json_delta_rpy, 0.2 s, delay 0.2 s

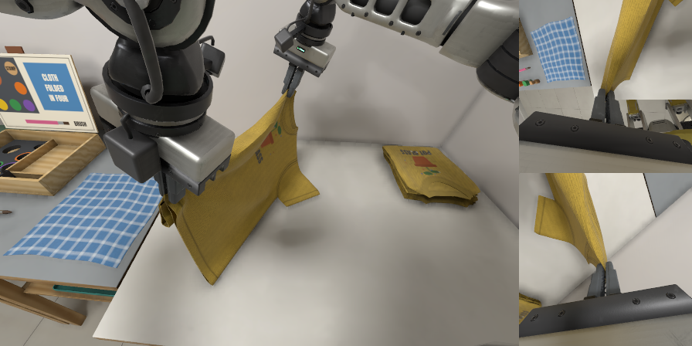R 600 -192 1037, 30 15 -94, 62 72 31, 4. L 314 53 1039, 20 24 -95, -62 -72 -31, 4. Base. Head -12 43. Camera 121 -17 1229, 72 -15 -68, -21 -98 0

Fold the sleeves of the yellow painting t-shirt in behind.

{"right": {"position": {"x": 2.3, "y": -11.4, "z": 19.0}, "rotation": {"roll": 2.4, "pitch": -1.6, "yaw": -4.8}}, "left": {"position": {"x": 26.0, "y": 9.3, "z": 17.8}, "rotation": {"roll": 2.1, "pitch": -2.0, "yaw": -4.7}, "grip": 0.04}}
